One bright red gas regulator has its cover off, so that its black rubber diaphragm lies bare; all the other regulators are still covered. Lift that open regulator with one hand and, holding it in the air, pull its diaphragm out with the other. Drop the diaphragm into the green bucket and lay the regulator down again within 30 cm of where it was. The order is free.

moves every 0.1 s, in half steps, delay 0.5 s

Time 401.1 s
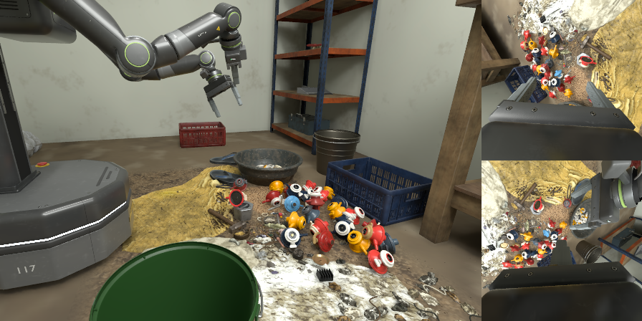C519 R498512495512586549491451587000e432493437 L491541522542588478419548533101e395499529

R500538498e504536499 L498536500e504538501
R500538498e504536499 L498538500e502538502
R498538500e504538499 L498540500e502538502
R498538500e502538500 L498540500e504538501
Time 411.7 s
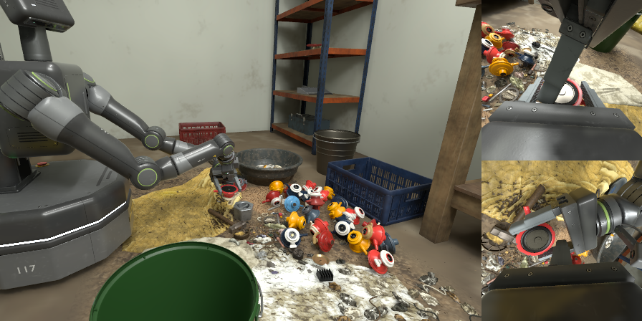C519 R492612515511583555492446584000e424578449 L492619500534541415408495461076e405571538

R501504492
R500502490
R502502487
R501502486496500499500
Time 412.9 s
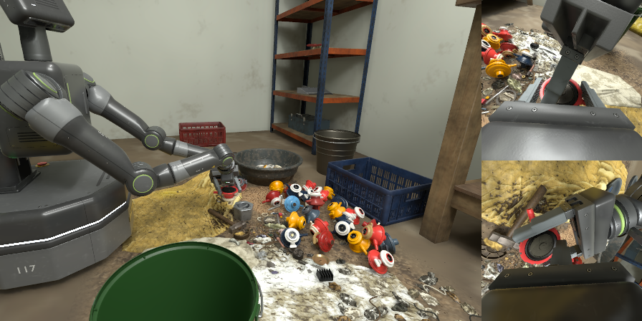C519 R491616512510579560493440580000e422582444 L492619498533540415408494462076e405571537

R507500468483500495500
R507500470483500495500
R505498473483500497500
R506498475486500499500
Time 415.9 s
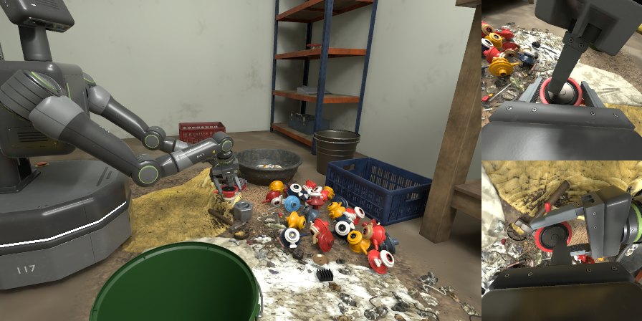C519 R493615508514593533489469594000e424577452 L492619500534541415408495461076e405571538

R497496515513500502500
R497496507
R498498502502500500500
R498498502502500500500
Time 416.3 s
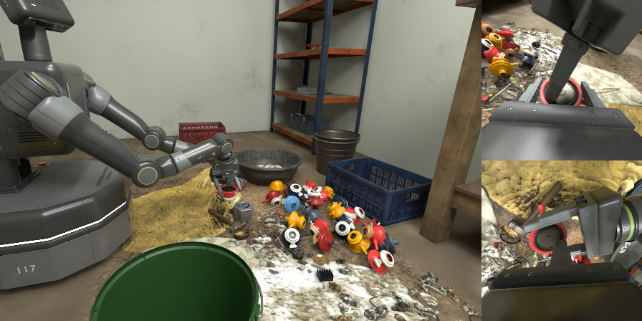C519 R492615511514590541490461591000e423578451 L492619500534541415408495461076e405571538

hold
R500498498
R501502494498500498500
R501504492495500497500
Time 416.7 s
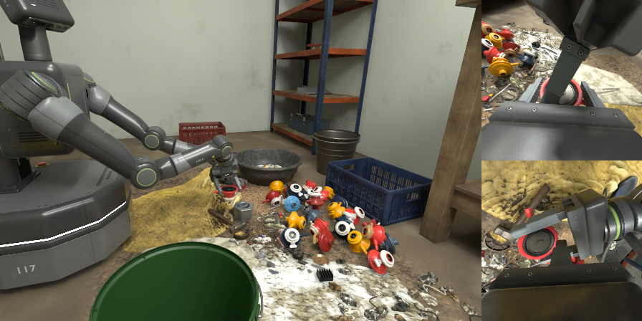C519 R491614515513586549491452587000e423579450 L492619500534541415408495461076e405571538

R499508494
R497508496
R498508498502500500500
R500504500
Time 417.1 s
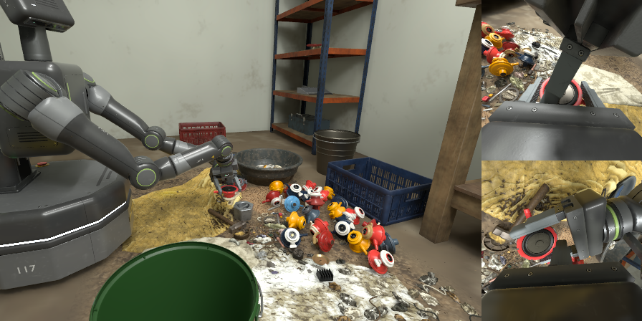C519 R491614515513586550491451587000e423579450 L492619500534541415408495461076e405571538

R500502498
R499502496
R499504496
R501504494498500498500
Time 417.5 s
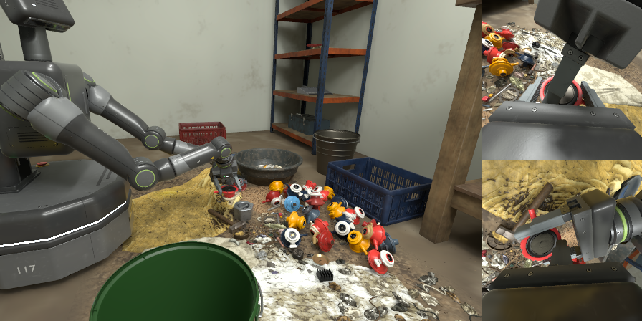C519 R491616513514587548490453588000e422580450 L492619500534541415408495461076e405571538

R501502492496500499500
R502502489
hold
hold
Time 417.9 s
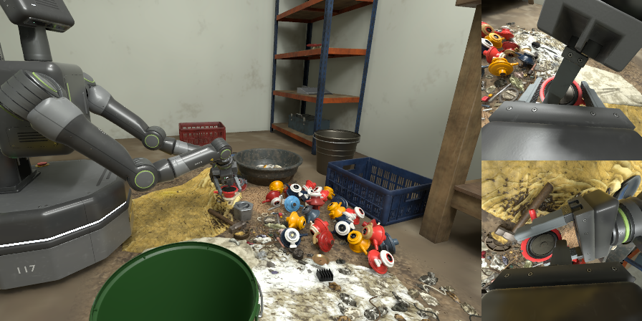C519 R491617513514586549490452587000e421580449 L492619500534541415408495461076e405571538

hold
R500492502
R500484510500500500500
R499490516504500499500
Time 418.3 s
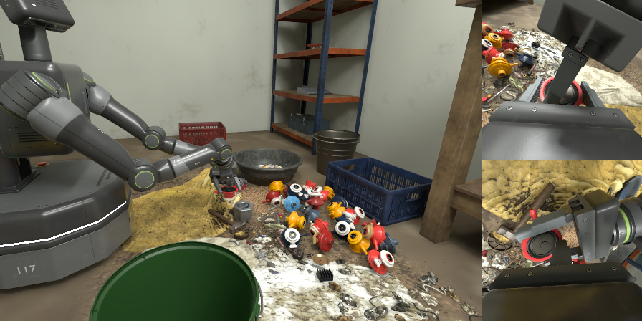C519 R491617513514587548490453588000e421580449 L492619499534541415408495461076e405571538

R500504514504500501500
R499510506
R500506498502500500500
R501504492
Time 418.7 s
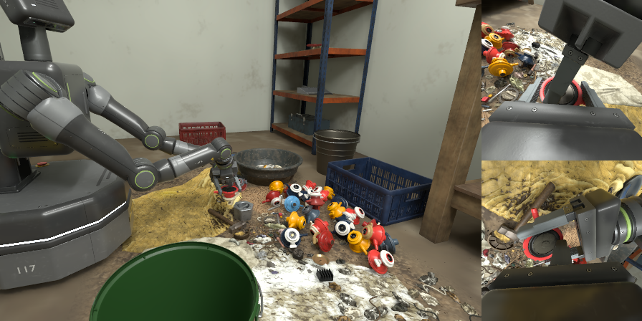C519 R491617512514587548490453588000e422580449 L492619499534541415408495461076e405571538

R502502489
R501502486
R501502484498500498500
R501500484496500499500
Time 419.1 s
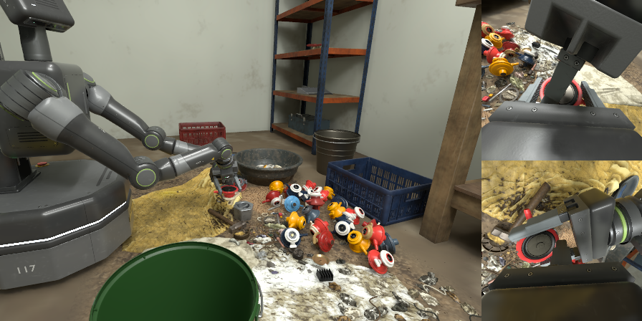C519 R491617515513586550490451587000e422579450 L492619500534541415408495461076e405571538

R501500482
R501502484
hold
hold
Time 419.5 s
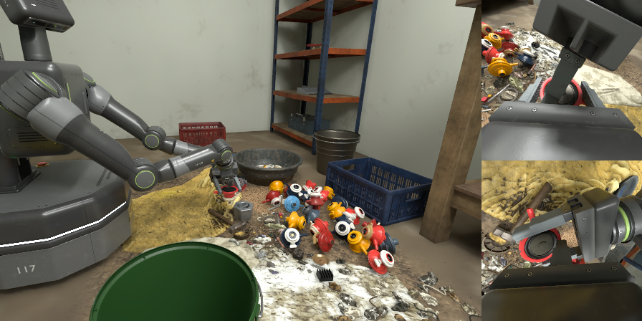C519 R492617514513585551490450586000e422580449 L492619499534541415408495461076e405571538

R500496498492500499500
R500490502486500499500
R498486511489500498500
R495486517
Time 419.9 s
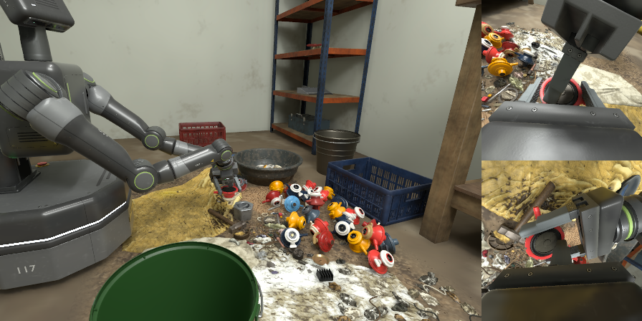C519 R492617511514586550490451587000e422581448 L492619499534541415408495461076e405571538

R495490515504500499500
R496494513508500501500
R497496509506500501500
hold
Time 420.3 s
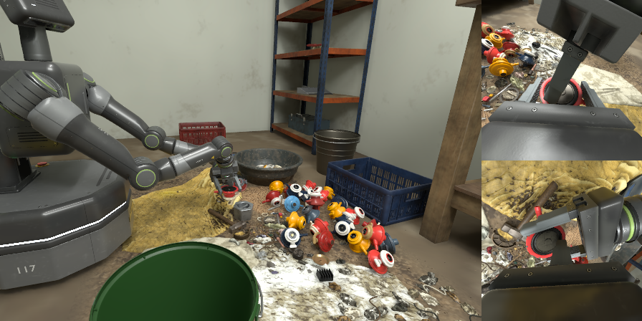C519 R492616512514589544490457590000e422579450 L492619500534541415408495461076e405571538

hold
hold
R498502500506500501500
R498506502510500500500
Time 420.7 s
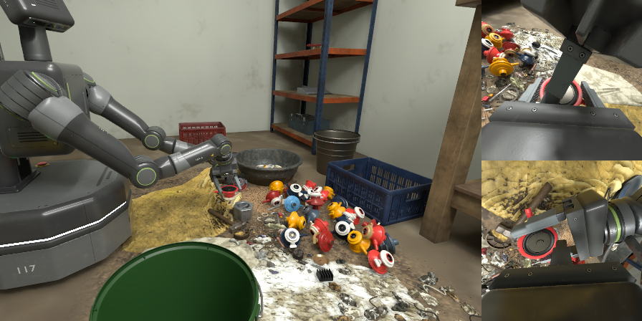C519 R491614515514587547490454588000e422578451 L492619500534541415408495461076e405571538

R498510500
R498510498502500502500
R499508496502500502500
R501504494
R503504491
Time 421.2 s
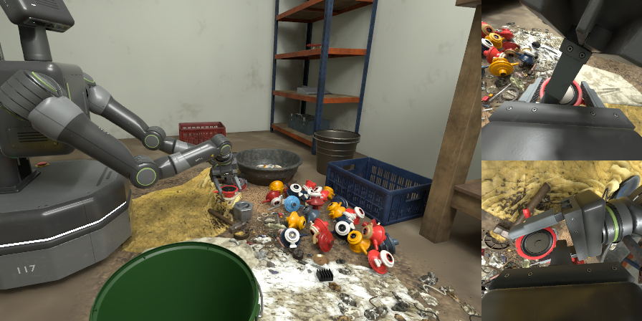C519 R491614515514586549490452587000e422579451 L492619500534541415408495461076e405571538

R502502489
R501502486
R501502486498500498500
R501500484496500499500
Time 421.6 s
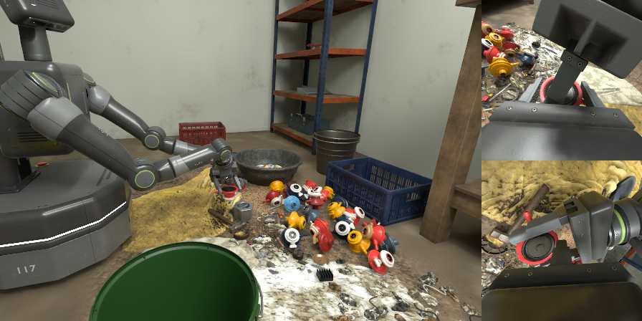C519 R491617515513585551490450586000e421580450 L492619500534541415408495461076e405571538

R501500482
R501500484
hold
hold
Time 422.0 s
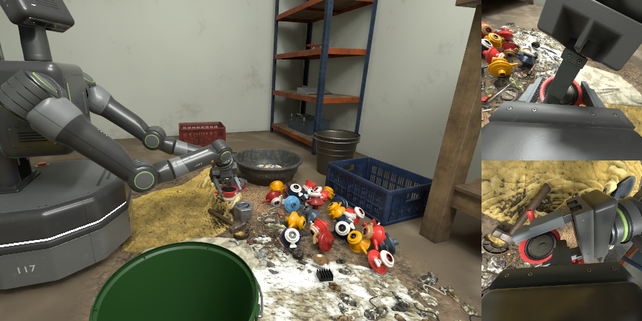C519 R491617514513584552490449585000e421581448 L492619499534541415408495461076e405571538

R502500479494500499500
R505500473
R506500466492502499500
R508500464
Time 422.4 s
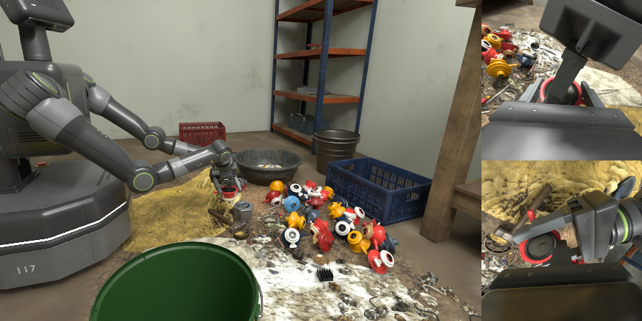C519 R491617513513584552490449585000e421581448 L492619498534540415408495461076e405571537

R508500466489500498500
R507500468487500498500
R507498472486500499500
R507498472484500499500
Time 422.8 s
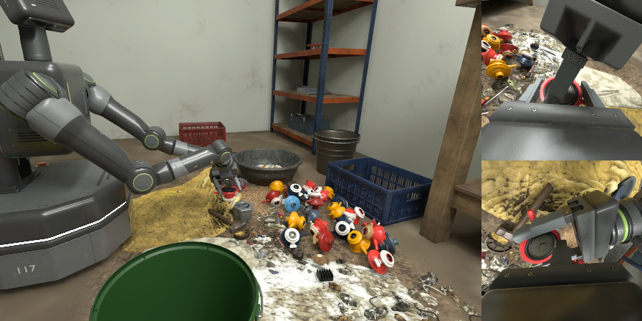C519 R491617511513584552490449585000e421581447 L492619497533540415408494461076e405571537

R504496479486500499500
R500494500491500497500
hold
R498498500496500499500
